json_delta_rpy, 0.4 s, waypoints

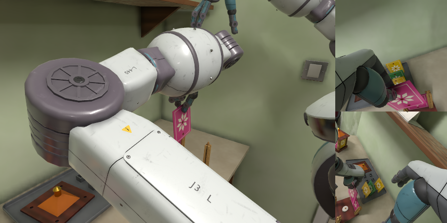R 598 -417 1397, 0 0 -100, 82 57 0, 119, tips 21 -14 152, 30 130 154, 6 130 155. L 621 -239 1138, 8 -16 -98, -99 -14 -6, 0, tips 21 -49 153, 25 -66 155, 9 -55 78. Base. Camera 283 417 1411, 48 -80 -37, -85 -53 4

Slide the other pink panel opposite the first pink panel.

{"right": {"position": {"x": 0.0, "y": 0.4, "z": -0.8}, "rotation": {"roll": -0.1, "pitch": 0.0, "yaw": -0.2}, "thumb": {"thumb_x": 0.0, "thumb_y": 0.1, "thumb_z": 0.0}, "index": {"index_x": 0.0, "index_y": -0.1, "index_z": 0.0}}, "left": {"position": {"x": -71.2, "y": -6.7, "z": -8.0}, "rotation": {"roll": -2.5, "pitch": 0.5, "yaw": -0.8}, "thumb": {"thumb_x": 1.1, "thumb_y": -11.9, "thumb_z": -4.3}, "index": {"index_x": 1.9, "index_y": 11.6, "index_z": -4.5}, "middle": {"middle_x": 0.0, "middle_y": 0.8, "middle_z": 0.5}}, "base": {"forward": -0.5, "left": 0.0, "turn_left": 0.0}}
